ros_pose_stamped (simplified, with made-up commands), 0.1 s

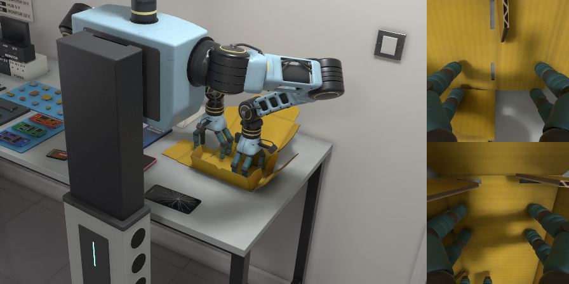R 365 -148 17, 0 0 -100, -100 0 0, 72, tips 19 -44 131, 19 44 131, -19 44 131, -19 -44 131. L 401 12 28, 0 1 -100, -1 100 1, 86, tips 19 51 131, 19 -51 131, -19 -53 131, -19 51 131. Base. Camera -972 -872 986, 73 47 -50, 56 -83 5
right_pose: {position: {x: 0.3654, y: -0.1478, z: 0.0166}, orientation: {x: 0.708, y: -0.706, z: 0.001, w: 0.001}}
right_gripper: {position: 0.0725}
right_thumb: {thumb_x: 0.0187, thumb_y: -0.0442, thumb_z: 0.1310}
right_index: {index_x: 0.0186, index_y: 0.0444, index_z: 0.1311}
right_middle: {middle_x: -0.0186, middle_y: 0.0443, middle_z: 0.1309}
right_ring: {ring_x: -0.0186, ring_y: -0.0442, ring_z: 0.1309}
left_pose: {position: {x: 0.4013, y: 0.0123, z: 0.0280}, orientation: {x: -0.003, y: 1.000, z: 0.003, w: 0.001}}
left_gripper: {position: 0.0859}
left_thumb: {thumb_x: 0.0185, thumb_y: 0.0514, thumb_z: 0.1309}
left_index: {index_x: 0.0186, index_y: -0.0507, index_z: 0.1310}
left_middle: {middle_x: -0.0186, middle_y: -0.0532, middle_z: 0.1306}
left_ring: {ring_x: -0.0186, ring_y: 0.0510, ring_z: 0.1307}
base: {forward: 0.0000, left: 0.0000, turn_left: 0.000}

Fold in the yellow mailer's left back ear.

right_pose: {position: {x: 0.3646, y: -0.1489, z: 0.0054}, orientation: {x: 0.707, y: -0.708, z: 0.001, w: 0.000}}
right_gripper: {position: 0.0574}
right_thumb: {thumb_x: 0.0185, thumb_y: -0.0421, thumb_z: 0.1317}
right_index: {index_x: 0.0186, index_y: 0.0420, index_z: 0.1318}
right_middle: {middle_x: -0.0186, middle_y: 0.0412, middle_z: 0.1320}
right_ring: {ring_x: -0.0186, ring_y: -0.0448, ring_z: 0.1317}
left_pose: {position: {x: 0.3984, y: 0.0103, z: 0.0278}, orientation: {x: -0.003, y: 1.000, z: 0.003, w: 0.001}}
left_gripper: {position: 0.0831}
left_thumb: {thumb_x: 0.0185, thumb_y: 0.0463, thumb_z: 0.1289}
left_index: {index_x: 0.0186, index_y: -0.0457, index_z: 0.1275}
left_middle: {middle_x: -0.0186, middle_y: -0.0455, middle_z: 0.1285}
left_ring: {ring_x: -0.0186, ring_y: 0.0454, ring_z: 0.1272}
base: {forward: 0.0000, left: 0.0001, turn_left: 0.000}
